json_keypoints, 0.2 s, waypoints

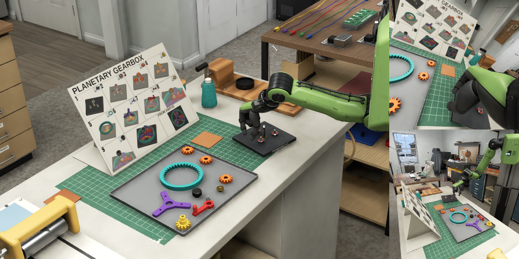R 471 -318 95, 7 8 -99, 73 -68 0, 13, tips 15 27 125, 15 67 125, 6 43 74, -10 40 66. Base. Camera 149 1209 1060, 26 -81 -52, -96 -27 -6
{"arm": {"points": [462.2, -327.8, 214.4, 459.2, -306.7, 95.2, 483.2, -328.9, 95.2], "thumb": [14.9, 27.2, 124.5], "index": [15.0, 66.5, 125.3], "middle": [6.3, 43.3, 74.0], "ring": [-9.9, 40.0, 65.8]}, "base": [0.0, 0.0, 0.000]}

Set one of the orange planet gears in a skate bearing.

{"arm": {"points": [475.6, -292.2, 209.2, 462.9, -265.8, 90.1, 504.5, -294.6, 90.0], "thumb": [15.0, 15.1, 124.4], "index": [15.4, 78.6, 125.3], "middle": [6.2, 43.3, 74.0], "ring": [-9.9, 40.4, 65.6]}}
